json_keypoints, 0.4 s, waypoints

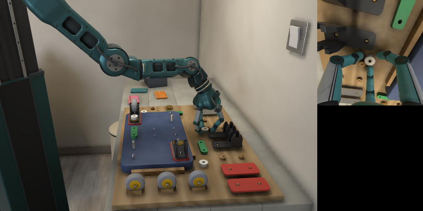R 443 413 834, 0 0 -100, -94 -35 0, 38, tips 0 -27 152, 24 14 153, -24 14 153. Base. Camera 826 -433 1323, -53 75 -40, 82 57 -1
{"arm": {"points": [442.7, 412.6, 954.0, 470.0, 422.7, 834.0, 415.3, 402.6, 834.1], "thumb": [0.0, -27.4, 152.3], "index": [23.9, 13.8, 152.8], "middle": [-23.7, 13.7, 152.6]}, "base": [0.0, 0.0, 0.000]}

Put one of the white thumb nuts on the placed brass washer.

{"arm": {"points": [442.6, 412.6, 954.4, 459.3, 418.9, 834.4, 426.0, 406.6, 834.4], "thumb": [0.0, -15.4, 152.3], "index": [12.9, 7.0, 152.9], "middle": [-12.8, 7.4, 152.6]}, "base": [0.3, 0.0, 0.000]}
